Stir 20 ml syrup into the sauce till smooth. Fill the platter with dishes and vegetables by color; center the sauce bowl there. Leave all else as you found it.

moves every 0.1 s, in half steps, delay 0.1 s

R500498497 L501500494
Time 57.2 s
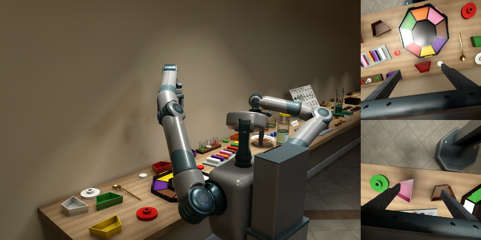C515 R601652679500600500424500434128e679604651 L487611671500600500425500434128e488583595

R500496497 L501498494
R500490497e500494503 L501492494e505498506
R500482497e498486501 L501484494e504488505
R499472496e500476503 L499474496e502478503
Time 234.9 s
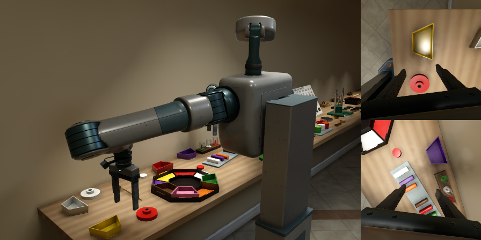C515 R549646732500600500477500597094e629594706 L439666547501600500422501562095e432568467

L434500439500514500500
L461498464
L482498483500504503500
hold
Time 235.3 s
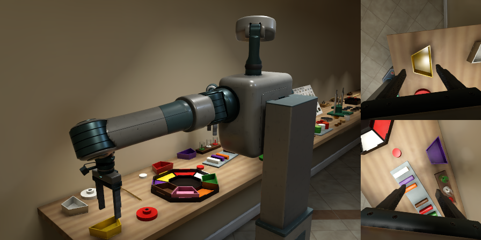C515 R549646732500600500477500597094e628594706 L426666535501600500428501569095e438564458

hold
hold
hold
hold
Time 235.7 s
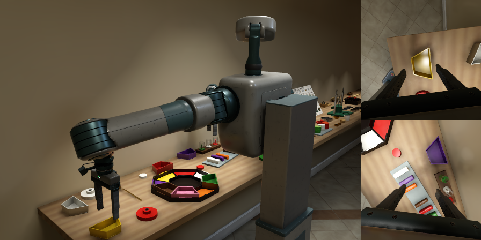C515 R549646732500600500477500597094e628594706 L426666534500600500429500570095e438564457

L501514502
L502534503
L501558504
L501572504
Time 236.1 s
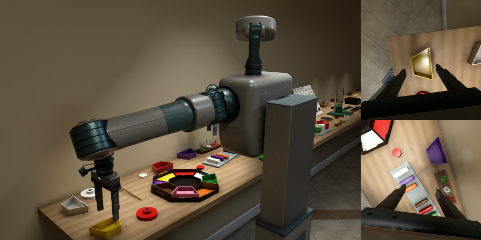C515 R549646732500600500477500597094e628594706 L426669535500600500428500570095e437566459

L500568503e476518535
L501556502e482514529
L501530502
L502514499
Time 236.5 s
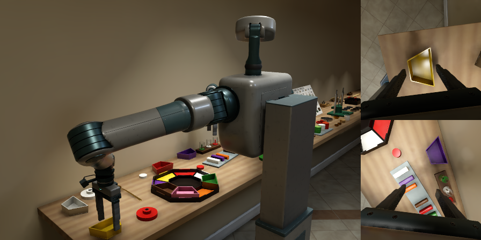C515 R548646732500600500477500597094e628594706 L425680535500600500428501570095e434568464

hold
L502498499500500500479
L503498500
hold
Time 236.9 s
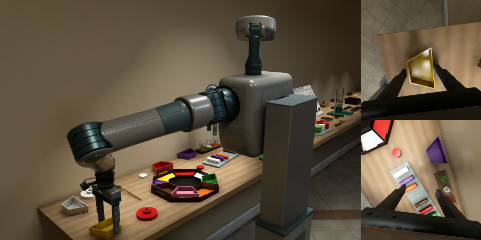C515 R549646732500600500477500597094e629594706 L425682535500600500428501570076e434569464

L503498500500500500496
hold
hold
hold
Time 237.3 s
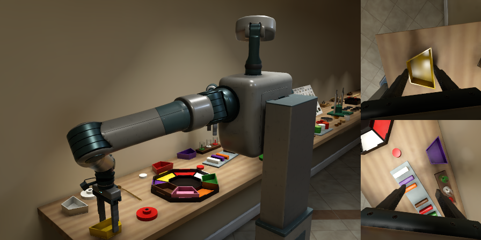C515 R549646732500600500477500597094e628594706 L425682535500600500428501570076e434569464

L502474499
L501446502
L508406517
L520386537
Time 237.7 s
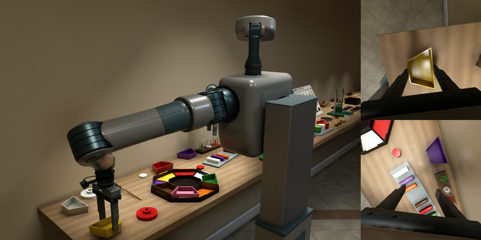C515 R548646732500600500477500597094e628594706 L425677536500600500428500570076e435567462

L539404578
L556440615500502500500
L567474642e427524632
L570490653
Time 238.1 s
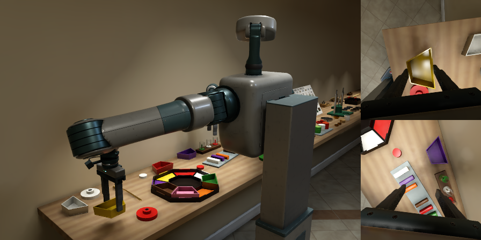C515 R549646731500600500477500597094e628594706 L432663549500600500429500570076e429568472

L572496653
L574496652
L577496652
L575498654
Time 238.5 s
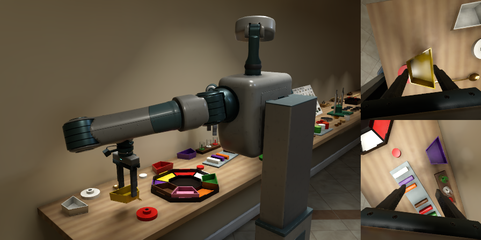C515 R548646732500600500477500597094e629594706 L443662575500600499429501570076e419573501

L575498654502502499500e485526686
L572498653e498522684
L572496653e511518682
L572498653e524518679
